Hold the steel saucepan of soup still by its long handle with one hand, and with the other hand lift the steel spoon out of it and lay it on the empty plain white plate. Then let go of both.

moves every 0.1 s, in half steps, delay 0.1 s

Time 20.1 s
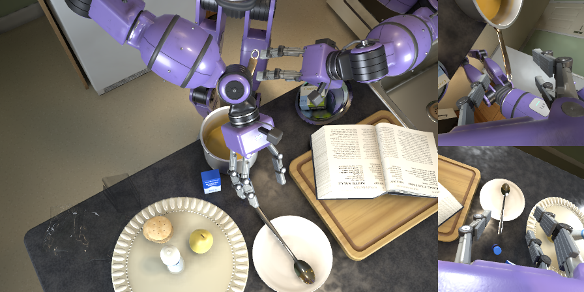C566 R520740333527574438416487448080e434666408 L531733405433565536427432488090e625723441

hold
hold
hold
hold
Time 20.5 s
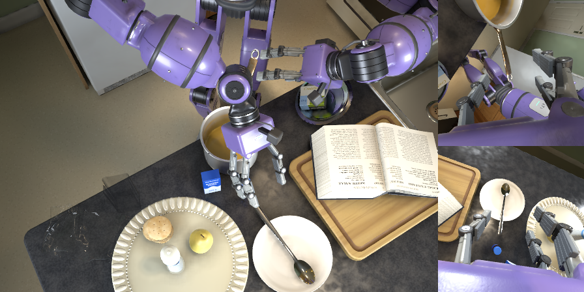C566 R520740333527574438416487448080e434666408 L531733405433565536427432488090e625723441

hold
hold
hold
hold
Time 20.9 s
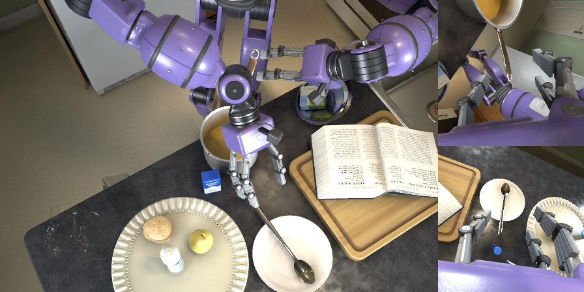C566 R520740333527574438416487448080e434666408 L531733405433565536427432488090e625723441

hold
hold
hold
hold
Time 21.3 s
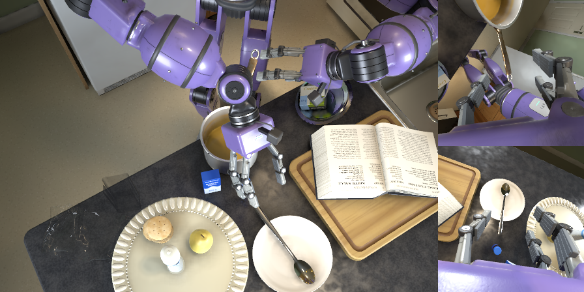C566 R520740333527574438416487448080e434666408 L531733405433565536427432488090e625723441

done
